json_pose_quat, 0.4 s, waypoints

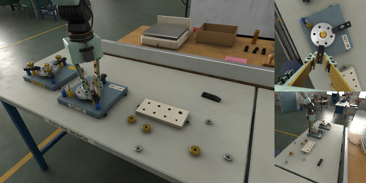R 759 316 108, 0 0 -100, 87 -49 0, 25. Base. Camera 287 -204 579, 69 43 -58, 50 -86 -5
{"arm": {"position": [0.759, 0.316, 0.108], "rotation": [0.003, -0.863, -0.505, 0.000], "gripper": 0.025}, "base": [0.000, 0.000, 0.000]}

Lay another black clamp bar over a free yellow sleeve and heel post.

{"arm": {"position": [0.759, 0.316, 0.091], "gripper": 0.015}}
